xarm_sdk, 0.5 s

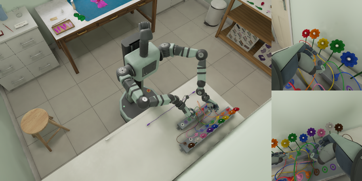R 610 99 168, 44 75 -49, 85 -53 -5, 0, tips 15 30 90, 16 44 92, 6 37 56, -8 35 50. L 680 248 122, 73 -48 -49, -51 -86 8, 14, tips 15 -22 90, 14 -59 91, 5 -36 62, -9 -33 55. Base. Camera 847 -603 1570, -42 27 -86, 58 81 -3
right.set_servo_cartesian([610.4, 99.4, 167.8, -173.6, -60.6, 52.5])
right.set_gripper_position(0)
right.move_thumb(14.6, 29.8, 90.3)
right.move_index(15.9, 43.8, 91.8)
right.move_middle(5.8, 37.3, 55.8)
right.move_ring(-8.4, 34.9, 49.6)
left.set_servo_cartesian([680.2, 248.2, 122.3, 170.7, -60.1, -22.7])
left.set_gripper_position(144)
left.move_thumb(14.6, -21.5, 90.2)
left.move_index(14.1, -59.5, 91.5)
left.move_middle(5.4, -36.1, 62.5)
left.move_ring(-8.7, -33.5, 55.2)
base.move(0.0, 0.0, 0.0)

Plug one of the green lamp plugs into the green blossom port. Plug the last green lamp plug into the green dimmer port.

right.set_servo_cartesian([597.7, 109.3, 126.2, -172.2, -60.4, 42.9])
right.set_gripper_position(6)
right.move_thumb(15.4, 33.9, 89.2)
right.move_index(16.8, 40.8, 89.8)
right.move_middle(4.9, 37.4, 55.5)
right.move_ring(-8.4, 35.4, 49.3)
left.set_servo_cartesian([605.2, 302.9, 120.6, 174.9, -60.5, -41.6])
left.set_gripper_position(125)
left.move_thumb(14.6, -22.0, 90.9)
left.move_index(14.1, -57.7, 91.5)
left.move_middle(5.4, -36.2, 62.6)
left.move_ring(-8.7, -33.9, 54.6)
base.move(-0.1, -0.1, 0.0)
